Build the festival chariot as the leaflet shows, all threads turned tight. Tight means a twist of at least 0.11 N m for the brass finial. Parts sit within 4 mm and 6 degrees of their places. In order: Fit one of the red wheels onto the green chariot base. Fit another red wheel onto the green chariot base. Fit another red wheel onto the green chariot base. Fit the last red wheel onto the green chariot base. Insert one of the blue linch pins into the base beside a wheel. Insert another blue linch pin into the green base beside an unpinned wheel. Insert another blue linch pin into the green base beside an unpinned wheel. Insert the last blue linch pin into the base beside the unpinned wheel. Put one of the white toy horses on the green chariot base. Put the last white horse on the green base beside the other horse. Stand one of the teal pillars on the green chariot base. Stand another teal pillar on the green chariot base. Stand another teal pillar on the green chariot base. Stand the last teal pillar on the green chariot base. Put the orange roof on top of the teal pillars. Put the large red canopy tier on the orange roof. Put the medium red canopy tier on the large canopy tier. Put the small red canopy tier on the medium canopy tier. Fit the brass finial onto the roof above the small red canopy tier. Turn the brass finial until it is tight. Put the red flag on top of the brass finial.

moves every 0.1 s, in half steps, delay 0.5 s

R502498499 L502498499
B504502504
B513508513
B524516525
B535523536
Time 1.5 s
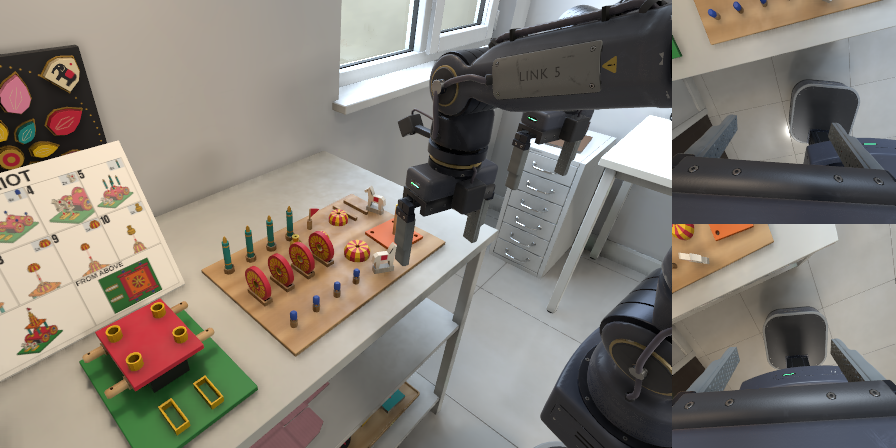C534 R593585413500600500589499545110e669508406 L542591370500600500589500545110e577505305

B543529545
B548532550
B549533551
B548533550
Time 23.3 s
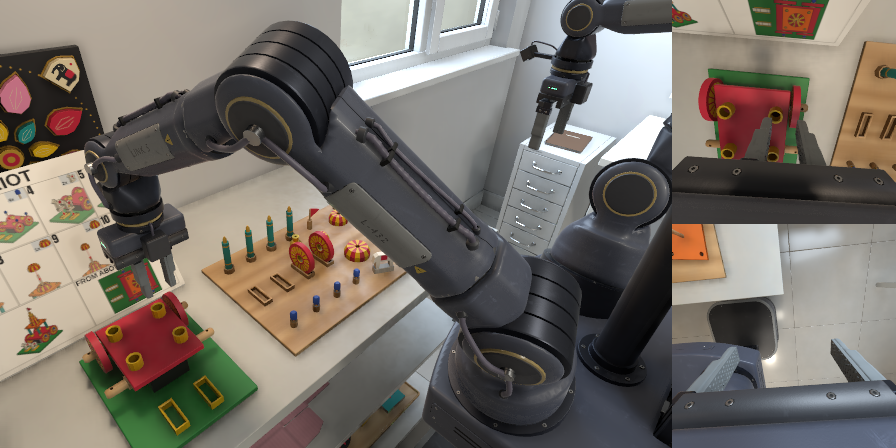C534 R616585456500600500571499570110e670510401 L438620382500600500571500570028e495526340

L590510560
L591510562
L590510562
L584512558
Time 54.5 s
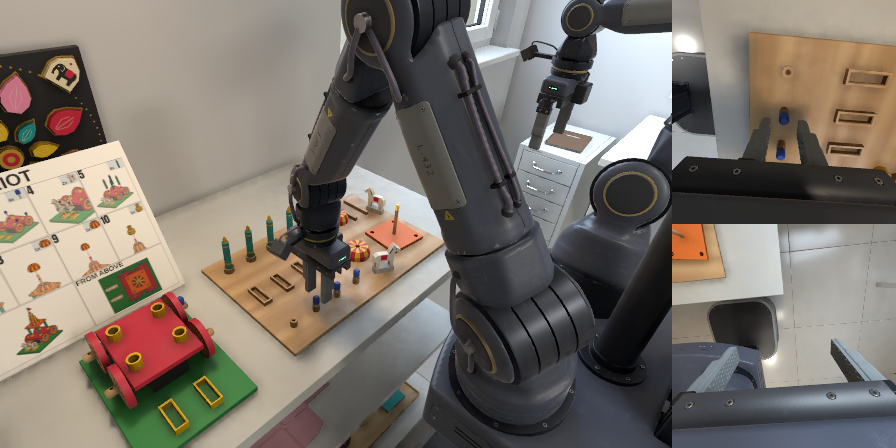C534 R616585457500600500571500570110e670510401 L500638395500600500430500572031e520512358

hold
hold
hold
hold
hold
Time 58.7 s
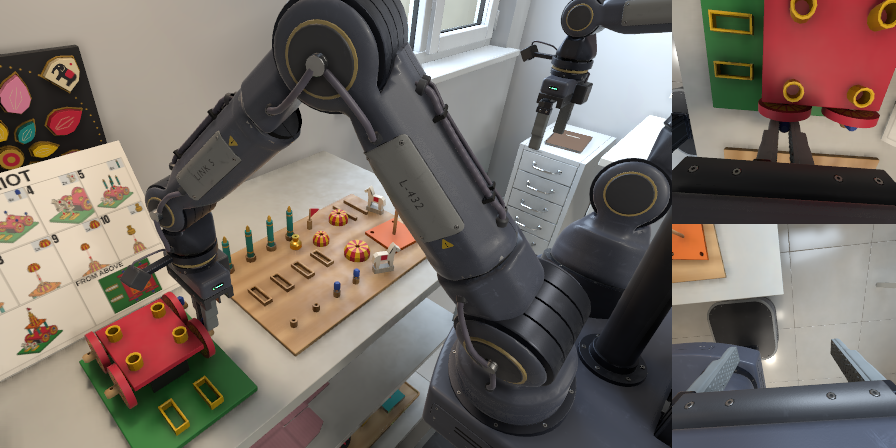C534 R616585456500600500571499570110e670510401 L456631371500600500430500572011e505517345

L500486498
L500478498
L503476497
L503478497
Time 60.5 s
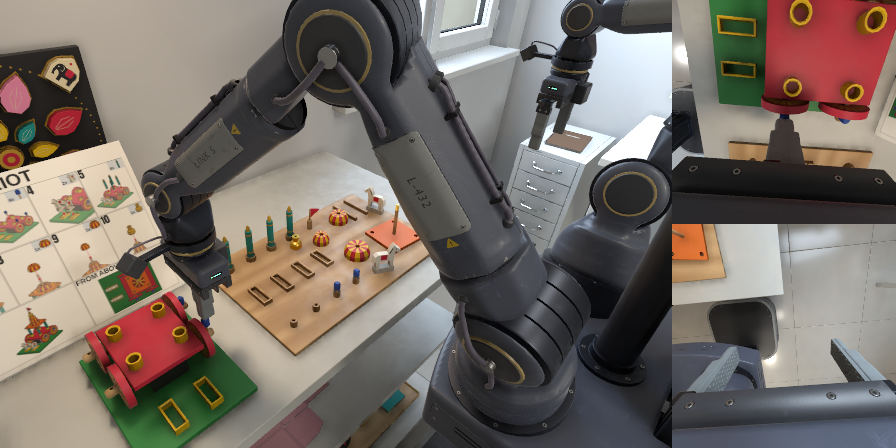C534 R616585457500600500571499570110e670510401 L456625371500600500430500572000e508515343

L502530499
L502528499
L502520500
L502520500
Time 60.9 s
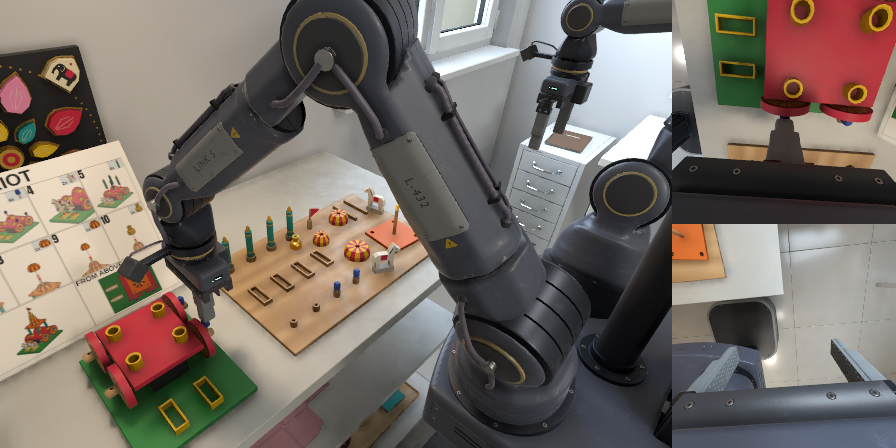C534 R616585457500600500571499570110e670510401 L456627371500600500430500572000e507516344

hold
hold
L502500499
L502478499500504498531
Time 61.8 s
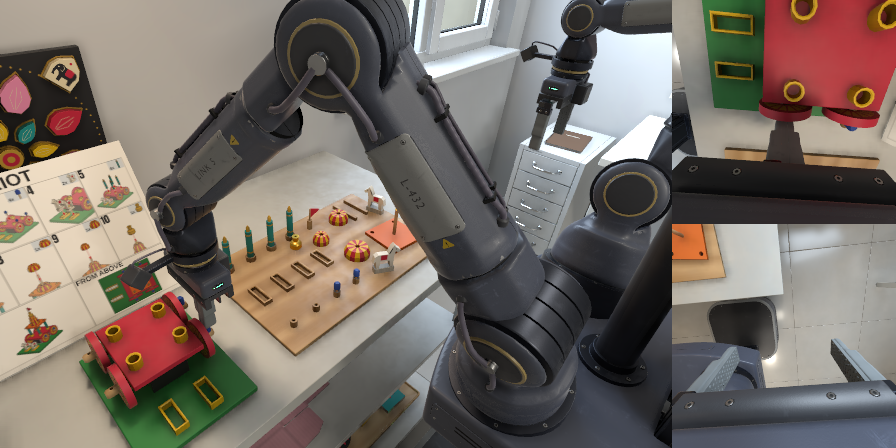C534 R616586457500600500571499570110e670510401 L456630371500600500430500572000e506517345

L527478515500584500500
L533488517500582500500
L538494520500584500500
L545504526500584500500
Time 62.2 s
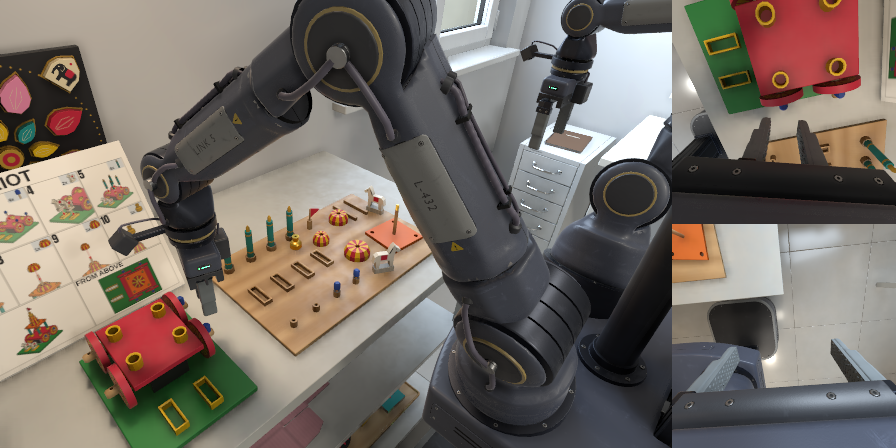C534 R616585457500600500571499570110e670510401 L457619372500600501462500592031e510514339

L552512530500584500500
L558520533500582502500
L559524536500582500500
L563528537500584500500
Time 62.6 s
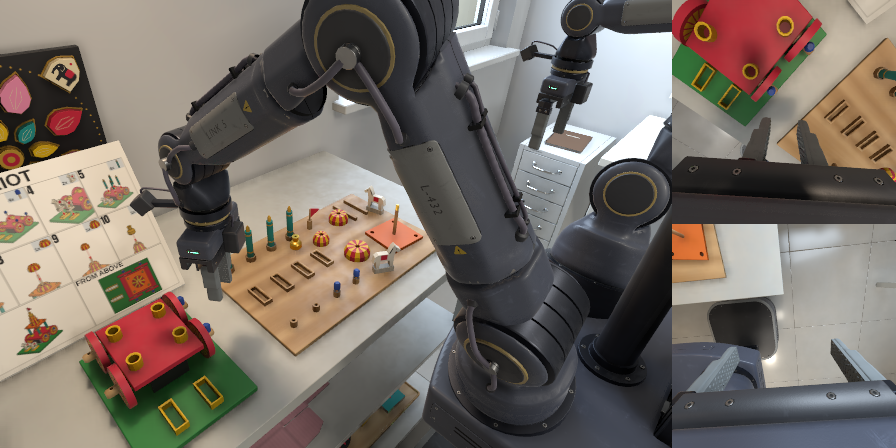C534 R616585457500600500571499570110e670510401 L463615376501600500523500597031e512512335

L565528537502584500500
L565528537502584500500
L565528537500582500500
L567530538500582500500e481514526
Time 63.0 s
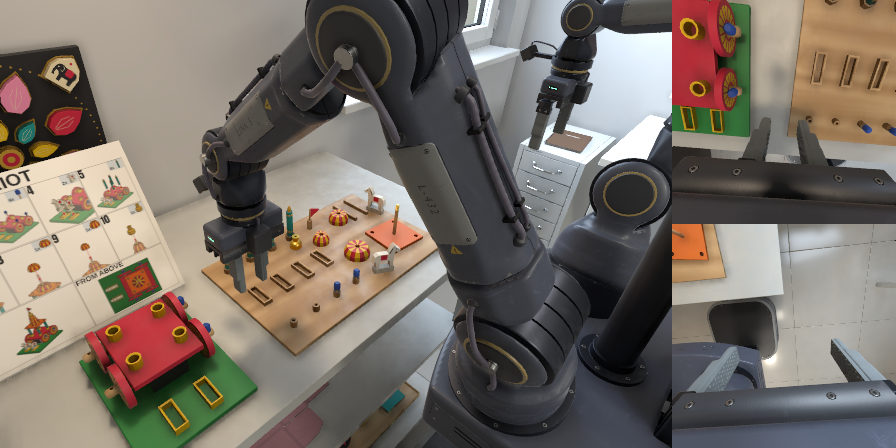C534 R616585456500600500571499570110e670510401 L474619383500600500576500565031e513511334

L565528537500582500500e481516528
L563528537500580500500
L561526536500574500500
L548520529500558500500
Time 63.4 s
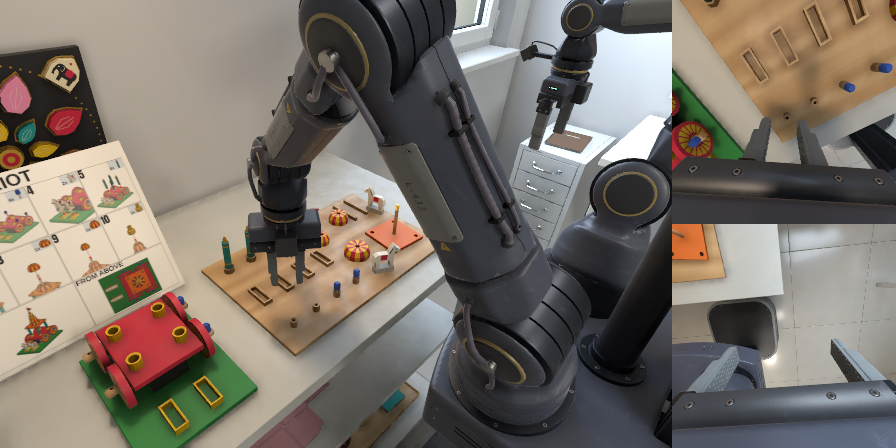C534 R616585456500600500571499570110e670510401 L488625391500600500600500506031e511512338

L531512516500538500500
L515506506502518499500
hold
L500498498500500500500
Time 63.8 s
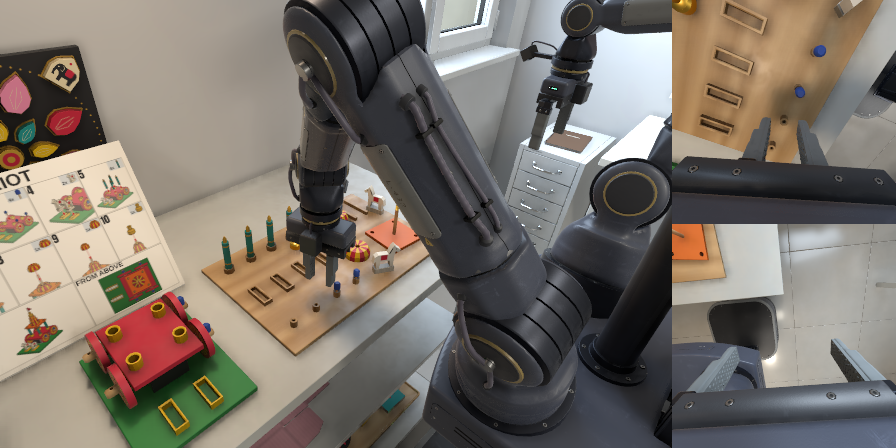C534 R616585457500600500571499570110e670510401 L502632399500600500585500447031e508516345

hold
hold
hold
hold
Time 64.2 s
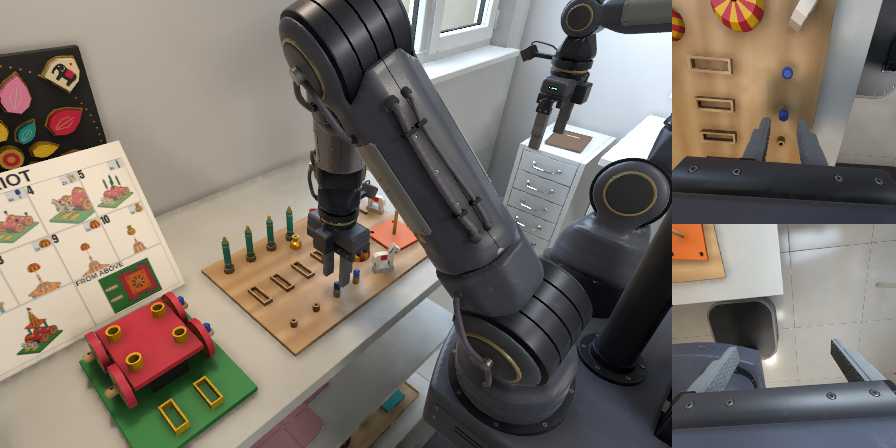C534 R616585457500600500571499570110e670510401 L508634403500600500570500428031e506518350

hold
L499500498
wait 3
L502514499
L502528499
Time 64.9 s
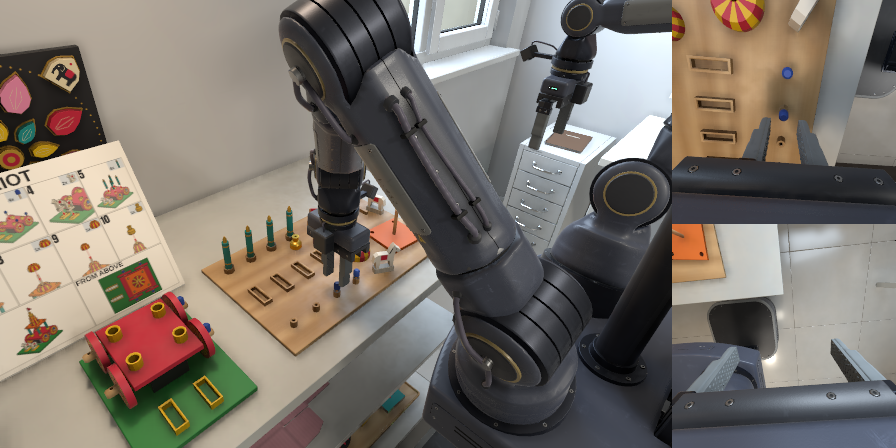C534 R616585457500600500571499570110e670510401 L508634403500600500569500428031e506518350

L502532499
L502526499
L500514498
hold
hold
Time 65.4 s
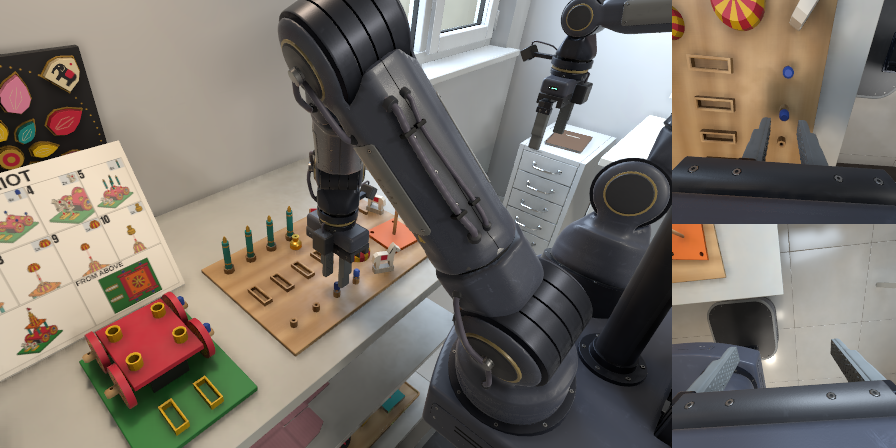C534 R616585457500600500571499570110e670510401 L508635403500600500570500428031e506518350

L500498500500498500469
hold
hold
hold
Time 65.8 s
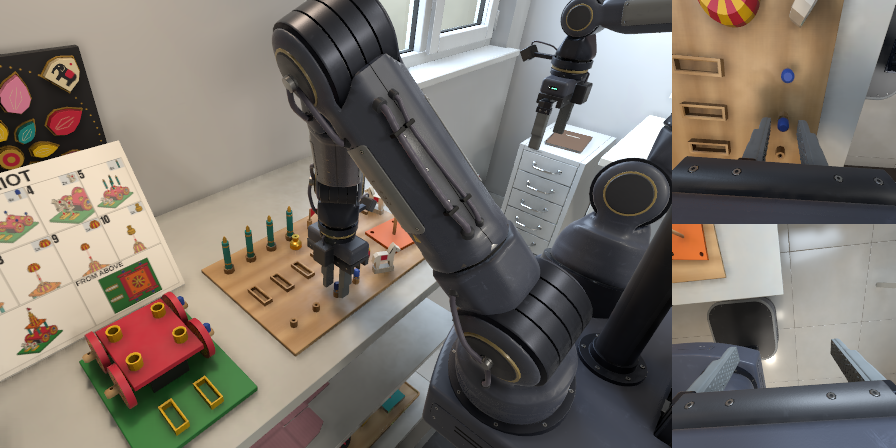C534 R616585457500600500571499570110e670510401 L508641403500600500570500428031e504521354

hold
hold
hold
hold
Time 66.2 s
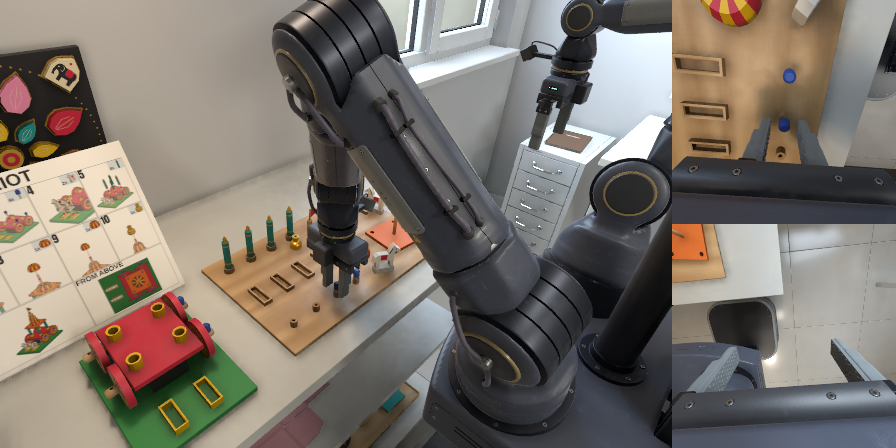C534 R616585457500600500571499570110e670510401 L508641403500600500570500429031e504521354

L500478498
L499456498
L490432491
L477420486
L453424476
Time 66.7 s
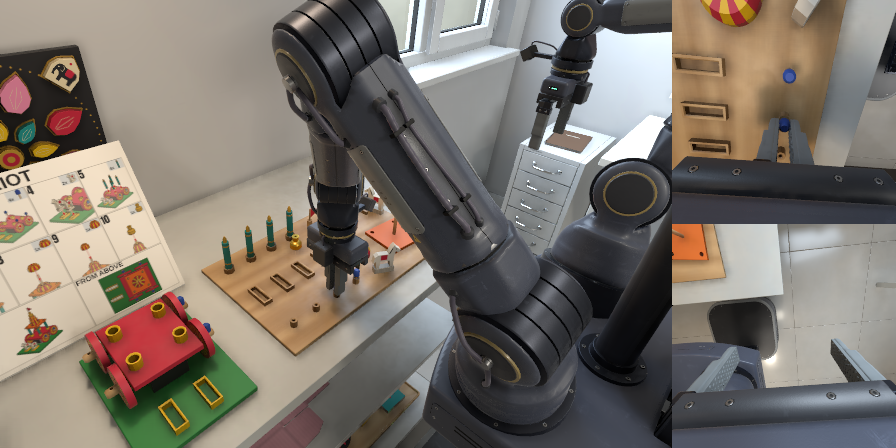C534 R616585457500600500571499570110e670510401 L508641403500600500570500429011e504521354

L430436466
L418452459
L414464456
L408472454
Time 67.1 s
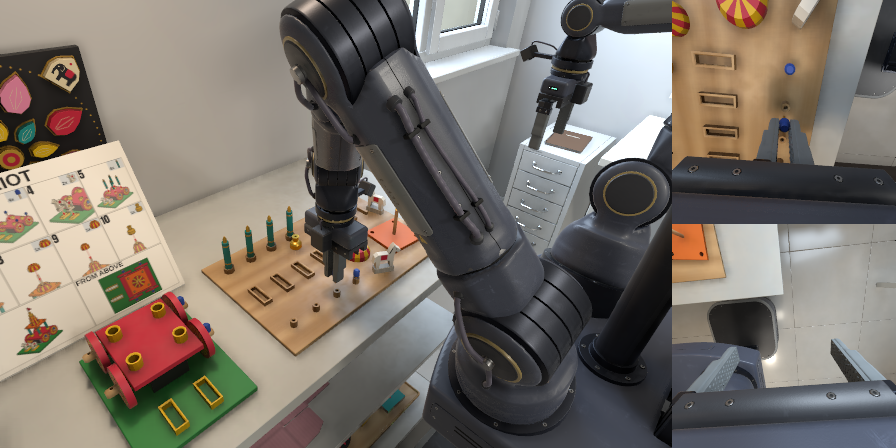C534 R616585457500600500571500570110e670510401 L506630402500600500570500429011e507517348

L408478456
L407482454
L407484454
L407488454
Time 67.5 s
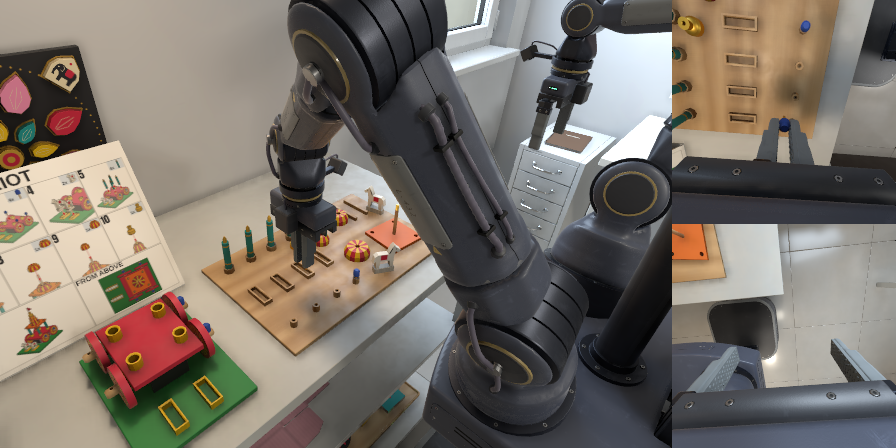C534 R616585457500600500571500570110e670510401 L491618395500600500570500429011e510513335

L405490453
L408492454
L410494455
L405496453
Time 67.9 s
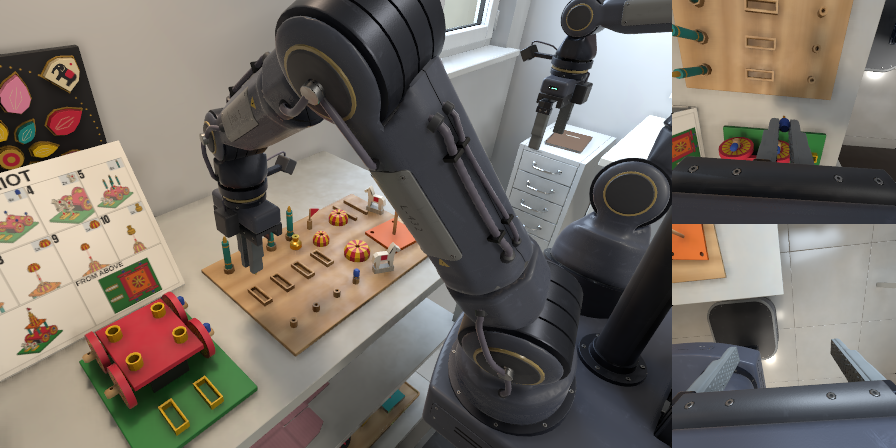C534 R616585457500600500571500570110e670510401 L470613385500600500570500429011e508514329

L405498453
L407502454
L410508457
L412518457
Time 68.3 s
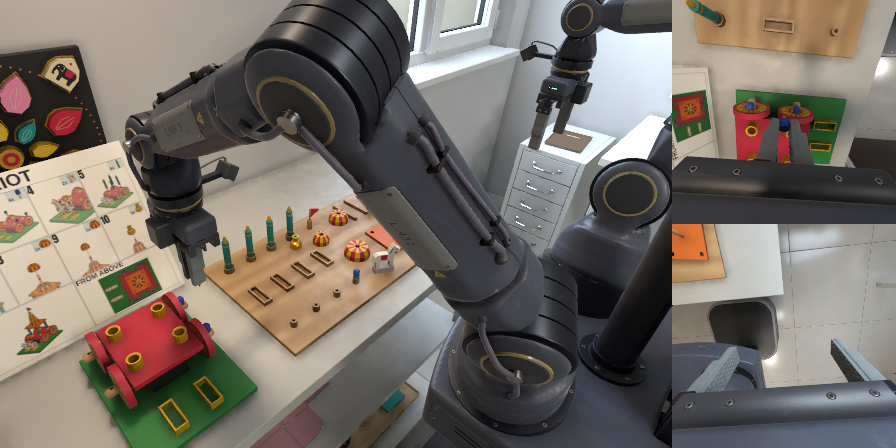C534 R616585457500600500571499570110e670510401 L450611375500600500570500429011e503518328

L416530458
L439546470
L467558483
L487554493
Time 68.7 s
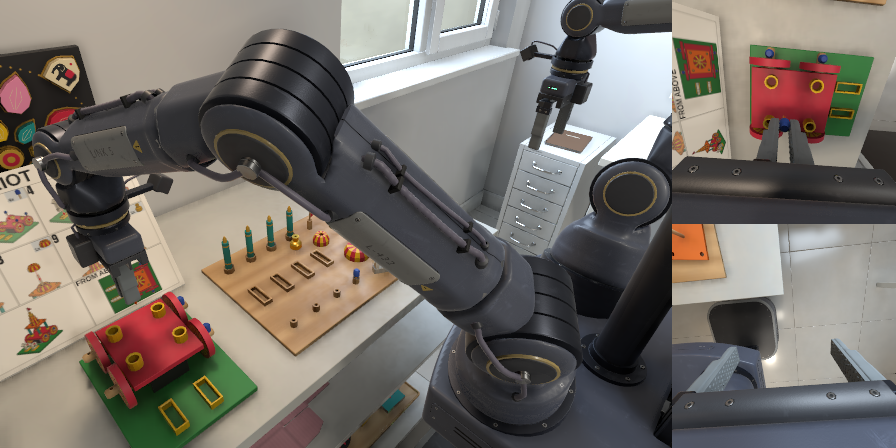C534 R616585456500600500571499570110e670510401 L429612365501600500570500429011e494526328

L499542498
L502520500
L504506501
hold
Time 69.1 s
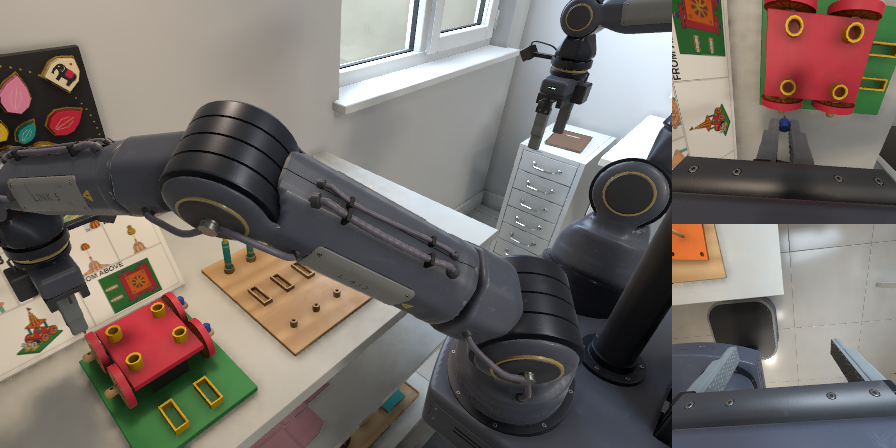C534 R616585456500600500571499570110e670510401 L413620358501600500570500429011e484540330

hold
hold
hold
L502496500
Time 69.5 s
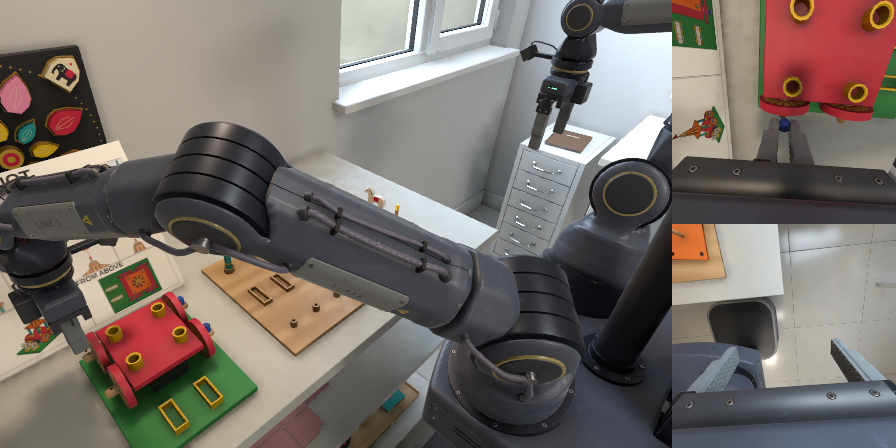C534 R616585456500600500571499570110e670510401 L412628358500600500570500429011e481544330

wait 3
L501502502
L503508503500502500500
L504512501
L502512500
hold
L502502500
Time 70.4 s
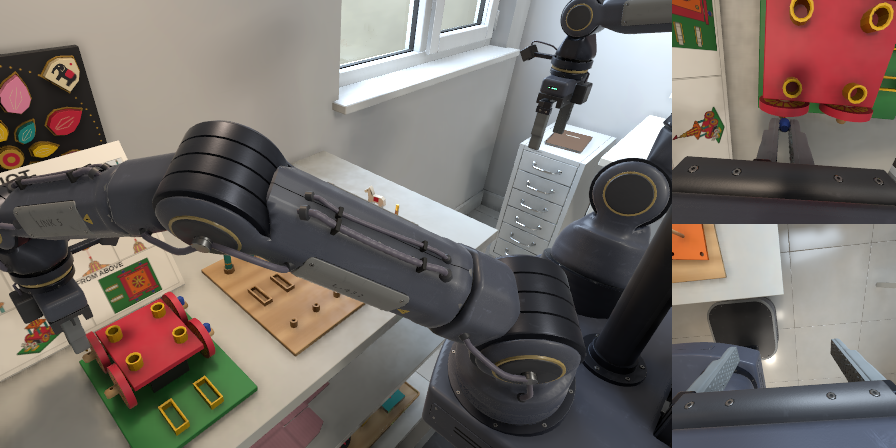C534 R616585456500600500571499570110e670510401 L412628358500600500570500429011e481544330

hold
hold
L502504500
L502508500
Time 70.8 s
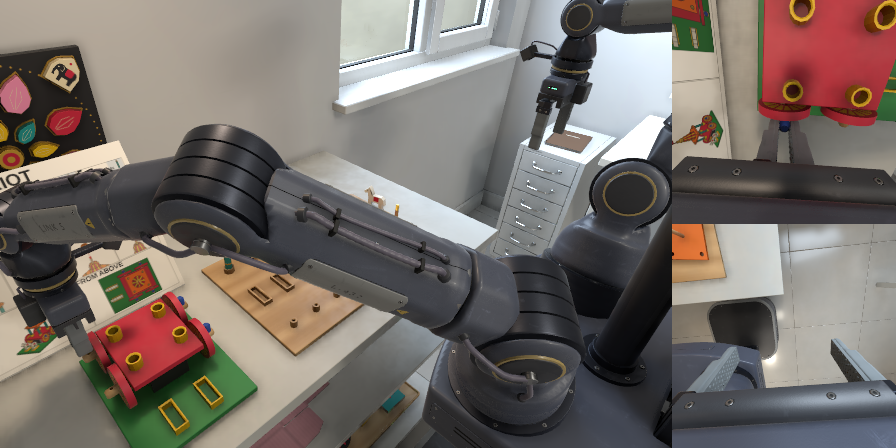C534 R616585456500600500571499570110e670510401 L412630358500600500570500428011e481545330

L502506500
L504500501502500500510
L504498501
hold
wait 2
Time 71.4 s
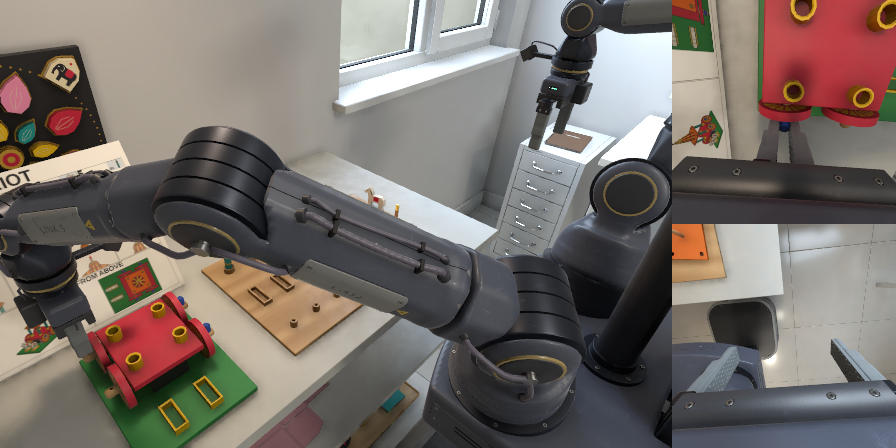C534 R616585456500600500571499570110e670510401 L412630358500600500570500428011e481545330

hold
R502500499 L500496498
L500486498
L502478499
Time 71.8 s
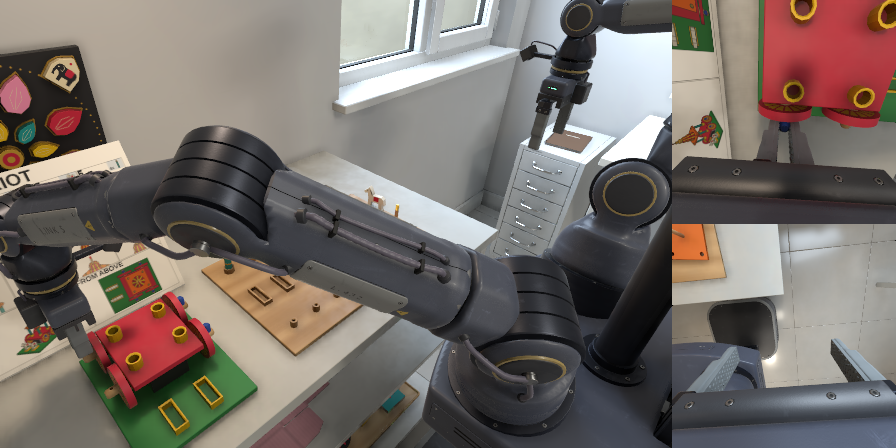C534 R616585456500600500571499570110e670510401 L412631358500600500570500428013e481545330

L502474499
L500478498
L500486500
hold
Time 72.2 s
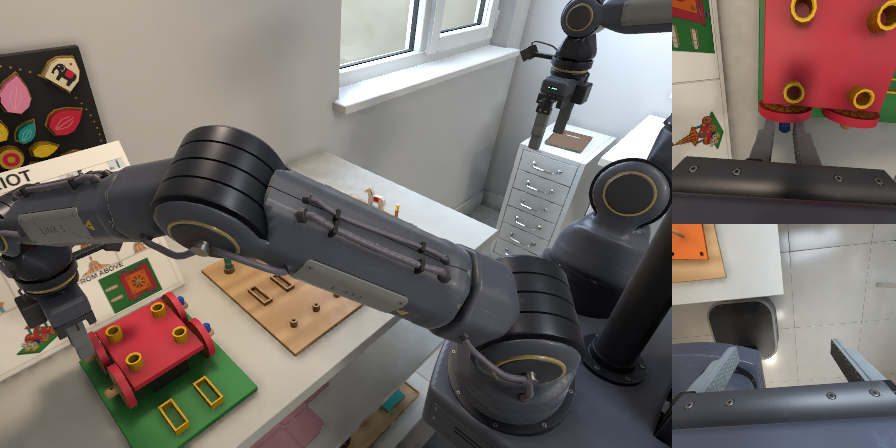C534 R616585456500600500571499570110e670510401 L412630358500600501570500428021e481545330

hold
L502498499500500500479
hold
hold
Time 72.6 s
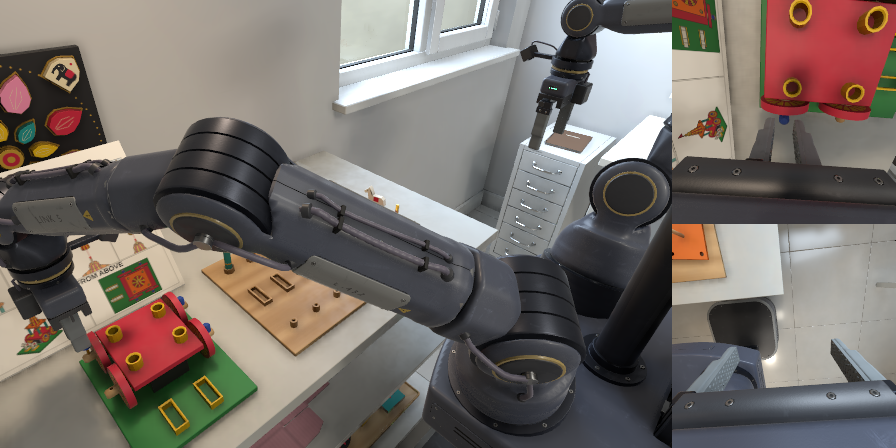C534 R616585456500600500571499570110e670510401 L412626358500600501570501428021e482543330

hold
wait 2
L502500500
L502508500
L502518499
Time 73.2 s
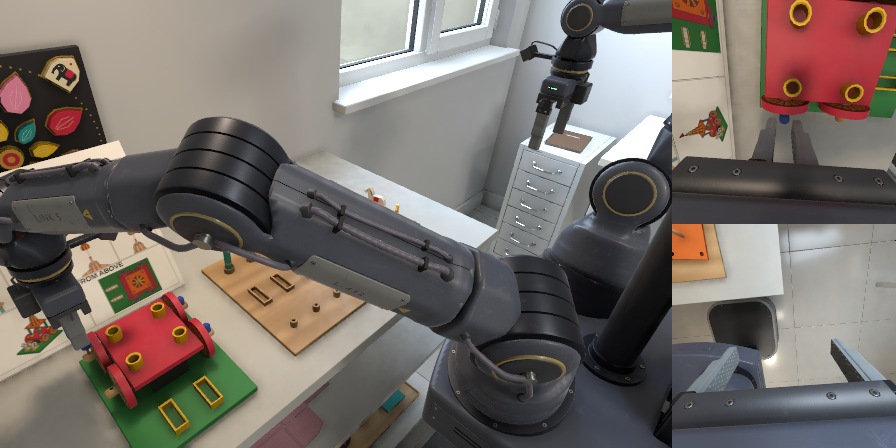C534 R616585456500600500571499570110e670510401 L412625358500600501570500428010e482543330

L502522499
L502526499
L502532499
L502532499
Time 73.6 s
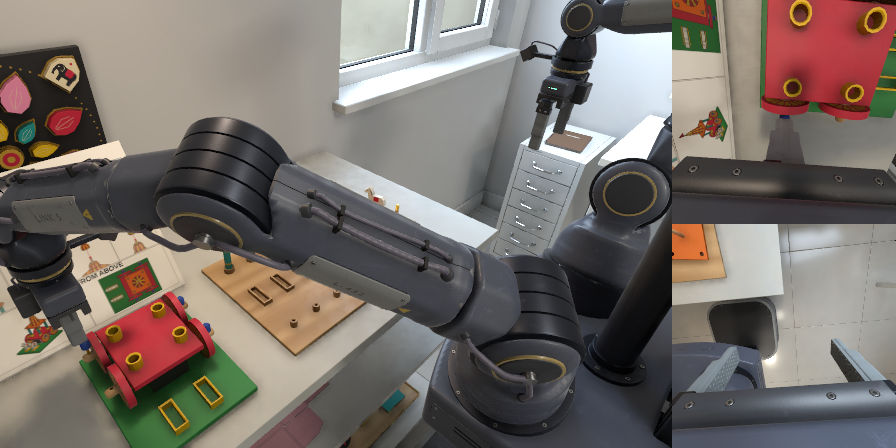C534 R616585456500600500571499570110e670510401 L412626358500600501570501428000e482543330

L502524499
hold
hold
L502496499
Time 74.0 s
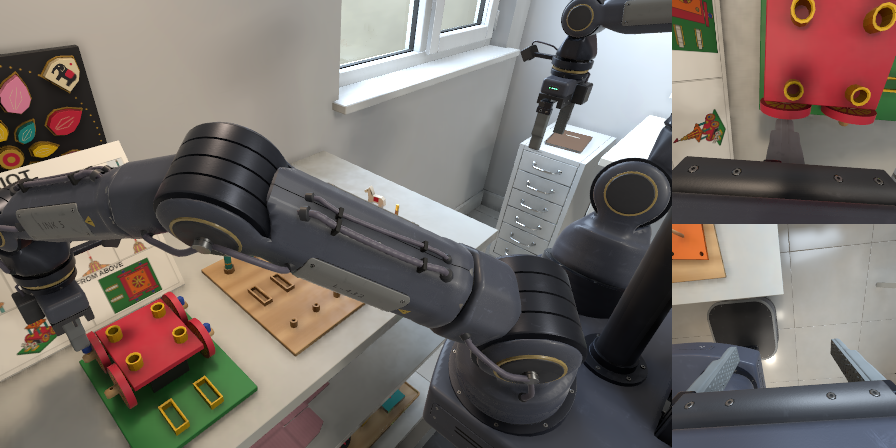C534 R616585456500600500571499570110e670510401 L412629358500600501570501428000e481545330

L506472500499500498531
L522446510
L546434522
L574454535
L592480544e544440490
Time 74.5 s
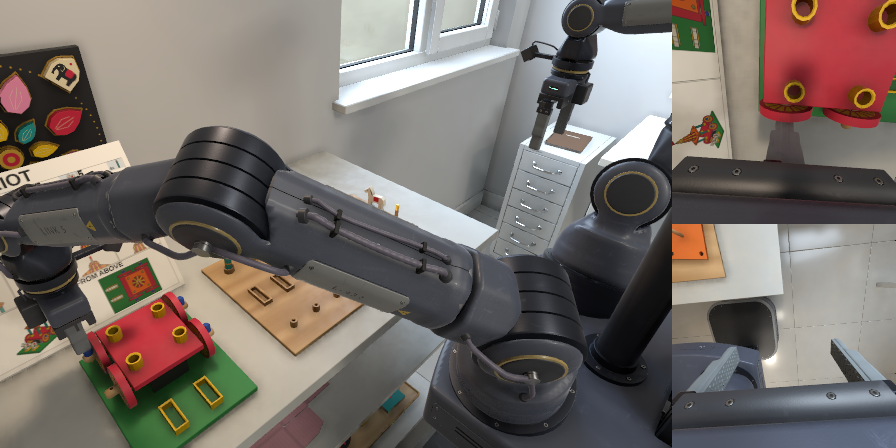C534 R617585456500600500571500570110e670510401 L412630358499600501570501428000e481545330

L597496549e541450494
L599502550e537456499
L603508551500500500500
L601510550
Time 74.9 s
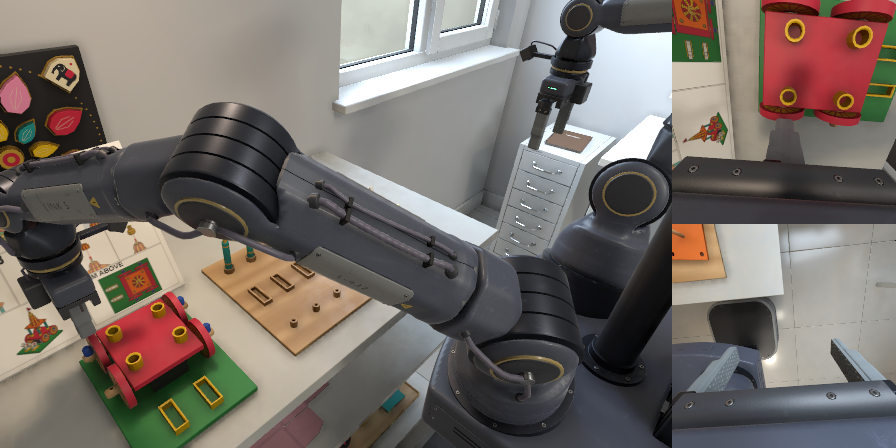C534 R616585456500600500571499570110e670510401 L417622361500600500570500428004e485538330

L601512550
L599514550
L597514549
L601514550
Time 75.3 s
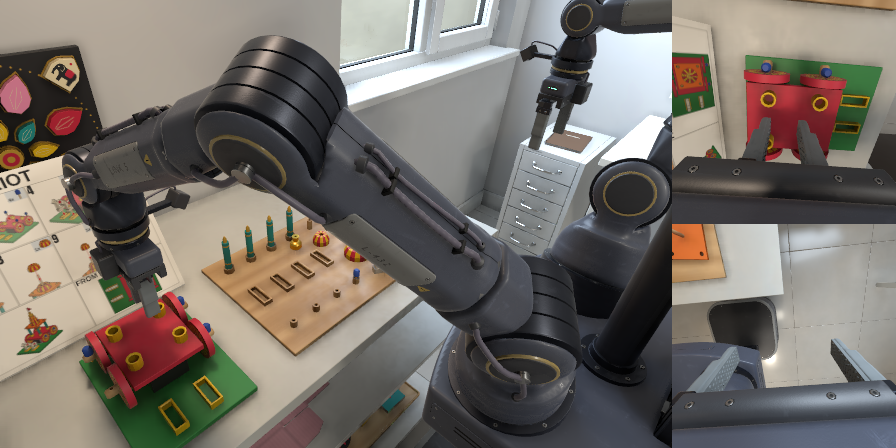C534 R616585456500600500571499570110e670510401 L437620371500600500570500428031e494527329

L599514550
L599516550
L599518548
L599518548
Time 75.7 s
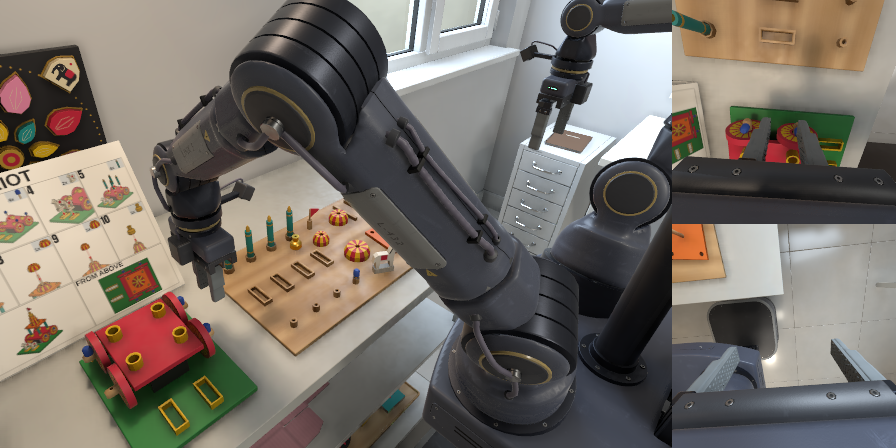C534 R616585456500600500571499570110e669510401 L459623382500600500570500428031e500520331

L599518550
L599518550
L595518547
L593518546
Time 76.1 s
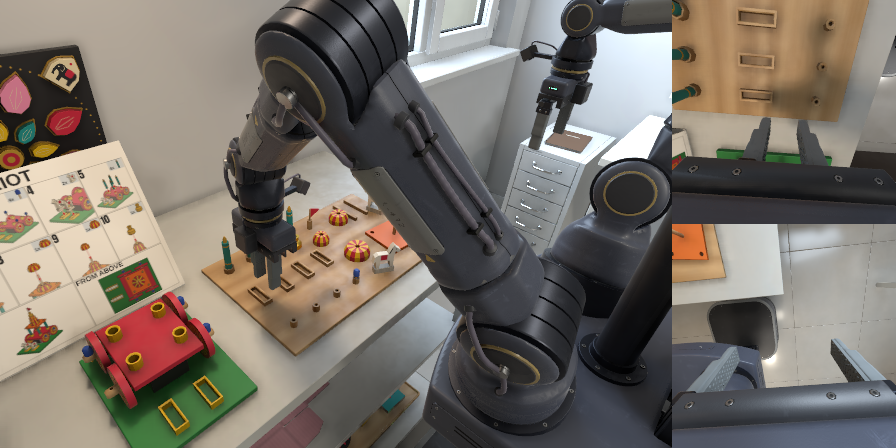C534 R616585456500600500571499570110e669510401 L480626393500600500570500428031e504517337

L572514535
L548508522
L524504510
hold
